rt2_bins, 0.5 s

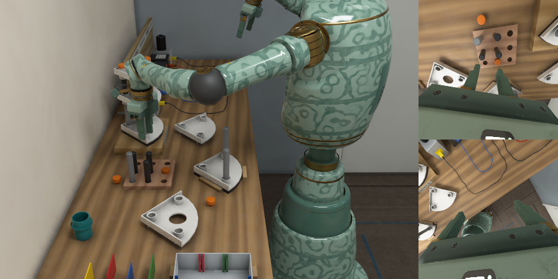R 419 -309 338, 27 0 -96, 0 -100 0, 110. L 493 388 187, -1 0 -100, 3 -100 0, 37. Base. Camera -206 1451 850, 36 -80 -48, -91 -40 -2

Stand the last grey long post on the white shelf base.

0 128 128 128 128 128 128 0 155 158 108 127 128 128 170 128 128 128
